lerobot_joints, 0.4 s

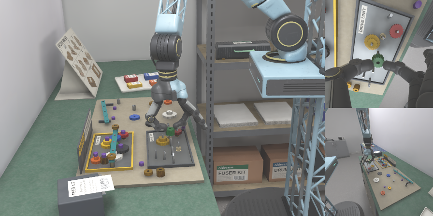R joints 0 38 43 124 -44 36 -125, 484 311 82, -2 0 -100, -94 -34 2, 19, tips 0 -24 158, 30 108 169, 0 18 161, -30 109 169. Torso joints 522. Base. Camera 407 1512 639, 8 -92 -37, -100 -7 -3
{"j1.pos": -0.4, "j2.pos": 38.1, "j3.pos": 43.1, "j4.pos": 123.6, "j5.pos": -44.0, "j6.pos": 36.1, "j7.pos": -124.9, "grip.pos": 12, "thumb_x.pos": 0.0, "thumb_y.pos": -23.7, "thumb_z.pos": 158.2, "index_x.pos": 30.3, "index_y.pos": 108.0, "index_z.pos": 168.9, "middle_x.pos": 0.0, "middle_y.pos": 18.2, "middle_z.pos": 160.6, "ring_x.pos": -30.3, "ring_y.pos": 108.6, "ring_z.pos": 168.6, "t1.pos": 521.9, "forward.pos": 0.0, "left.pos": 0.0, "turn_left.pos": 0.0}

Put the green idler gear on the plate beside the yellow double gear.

{"j1.pos": -1.4, "j2.pos": 39.0, "j3.pos": 41.9, "j4.pos": 123.7, "j5.pos": -45.2, "j6.pos": 35.1, "j7.pos": -123.8, "grip.pos": 2, "thumb_x.pos": 0.0, "thumb_y.pos": -21.0, "thumb_z.pos": 157.1, "index_x.pos": 30.3, "index_y.pos": 108.5, "index_z.pos": 169.0, "middle_x.pos": 0.0, "middle_y.pos": 14.1, "middle_z.pos": 158.5, "ring_x.pos": -30.3, "ring_y.pos": 109.1, "ring_z.pos": 168.6, "t1.pos": 521.9, "forward.pos": 0.1, "left.pos": 0.0, "turn_left.pos": 0.0}
